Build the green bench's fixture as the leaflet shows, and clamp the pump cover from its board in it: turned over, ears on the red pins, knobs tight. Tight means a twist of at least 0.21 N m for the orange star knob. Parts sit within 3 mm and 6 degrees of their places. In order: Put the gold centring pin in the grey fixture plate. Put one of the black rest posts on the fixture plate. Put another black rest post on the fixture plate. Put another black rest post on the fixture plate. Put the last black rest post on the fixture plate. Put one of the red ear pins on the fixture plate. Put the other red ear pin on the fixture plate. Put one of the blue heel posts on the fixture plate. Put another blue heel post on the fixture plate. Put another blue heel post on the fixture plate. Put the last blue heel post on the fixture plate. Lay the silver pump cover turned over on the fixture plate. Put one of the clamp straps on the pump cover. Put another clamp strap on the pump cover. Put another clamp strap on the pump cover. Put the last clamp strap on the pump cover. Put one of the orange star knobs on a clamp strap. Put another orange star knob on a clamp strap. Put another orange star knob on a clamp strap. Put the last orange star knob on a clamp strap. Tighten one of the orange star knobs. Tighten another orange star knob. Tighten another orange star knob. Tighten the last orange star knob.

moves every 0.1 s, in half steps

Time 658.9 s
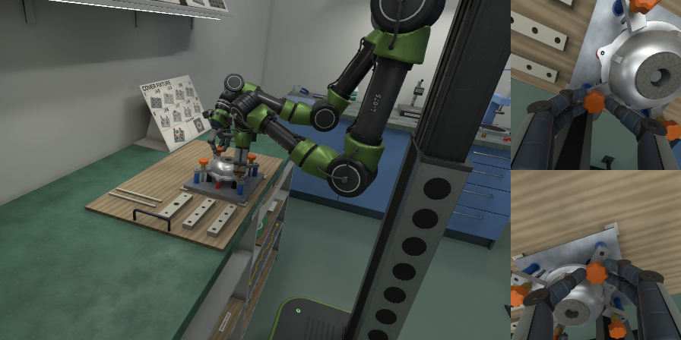C524 R478608532501600500559499581024t500479644i512519645m488519646e571566535 L500608492500600499511501599024t500520644i512480646m488480646e569573427

R500496500501634503500t500513496i500490497m500489497 L503498499503638499500t500488496i500511497m500510497
R500496500501592503500t500505499i500496499m500496499 L503498499501596498500t500496499i500504499m500503499
R500496500501538503500t500499500i500501500m500501500 L502498501500538500500t500501500i500499500m500499500
R501498498501468503500t500498500i500501500m500501500 L502498501500466500500t500502500i500498500m500498500
R503498499500412500500 L500498500500410500500
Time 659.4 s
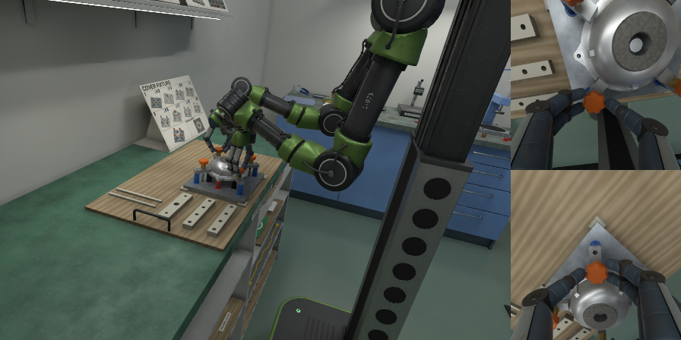C524 R478608532500600500585499553028t500476644i512521646m488522646e578568532 L500608492500600500548500588028t500522644i512477647m488477646e562572432

R503500499500376500500 L500500500500374500500
R503498499500360500500 L500500500500360500500
R504498497497356501500 L500498500500354500500
R504498497498364499500t500498501i500501500 L500498500501362503500t500502501m500503500
R504498497497406498500t500506499i500495499m500494499 L500496500503404504500t500494499i500506499m500505499
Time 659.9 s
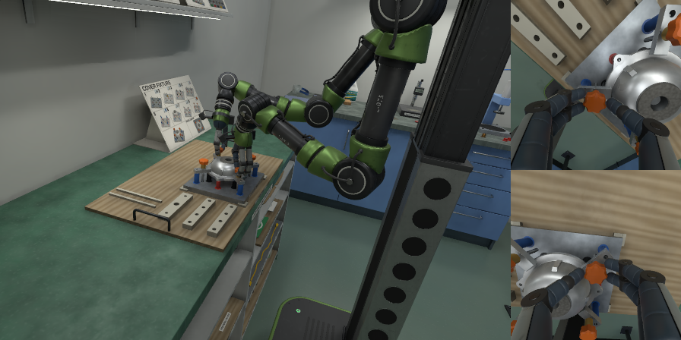C524 R478608532499600501501499600030t500475645i512521646m488521646e565563536 L500608491502600499451501587029t500524645i512477646m488478646e573573425

R503498499498462499500t500515495i500488496m500487496 L500498500503462504500t500485495i500513496m500511497
R501498498498534499500t500522491i500483494m500483494 L502498501501534503500t500478491i500518494m500516494
R500498500500588500500t500519492 L503498499499588502500t500481492
R500496500500624500500t500519493m500484494 L504498500499624502500t500482493m500515495
R500496500500638500500t500518494i500485495 L503498499502640501500t500483494m500514496
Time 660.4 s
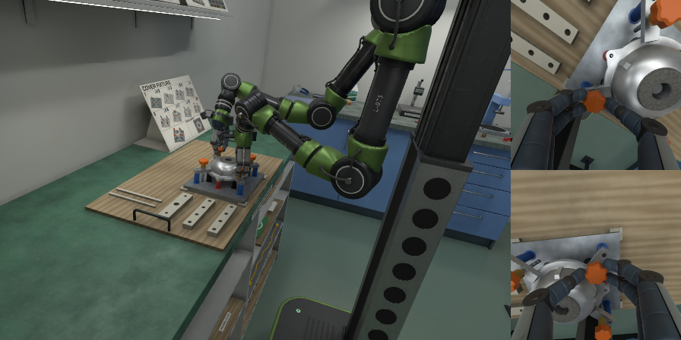C524 R478608532501600501540499591024t500478644i512518645m488519646e568564535 L500608492500600499489501599023t500520644i512479646m488480645e572573426

R500496500499642502500t500517494m500485495 L503496499503646499500t500484494i500515495m500513496
R500496500501634503500t500513496i500489497m500489497 L503496499503638499500t500488496i500511497m500510497
R500496500500592504500t500505499i500496499m500496499 L502496501501596498500t500496499i500504499m500503499
R500496500501538503500t500499500i500501500m500501500 L502498501501540498500t500501500i500499500m500499500
R501498498499466502500t500498500i500501500m500501500 L500498500501468498500t500502500i500498500m500498500
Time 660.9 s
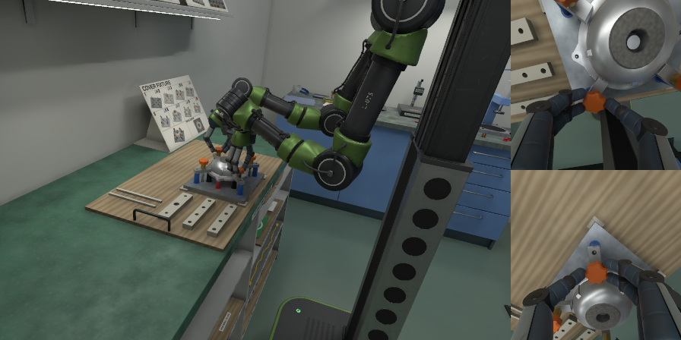C524 R478608532500600500590500543026t500478644i512520646m488521646e579568532 L500608491500600500558500581026t500521644i512478646m488479646e561572432

R501498498500412500500 L499498502500412500500
R503498499500376500500i500499499 L500498500498374499500
R503498499500360500500m500499499 L500500500500360500500
R504498497498354499500 L501500498500354500500
R504498497497362498500 L501498498501362503500
